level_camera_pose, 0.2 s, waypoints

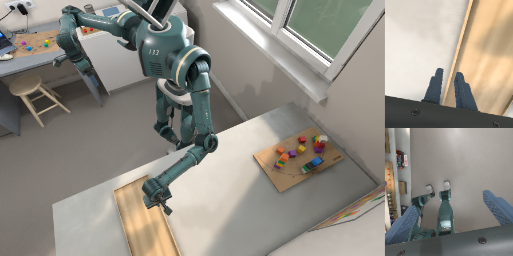R -542 695 768, 0 100 0, -72 0 70, 110. L -173 955 222, 0 100 -1, -89 -1 -45, 20. Base. Camera 1050, -3 83 55, 100 3 0
R364674442500600500428500570110 L457739305500600499411499455020 B500500500

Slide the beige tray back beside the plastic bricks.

L457732311500600500411500455060
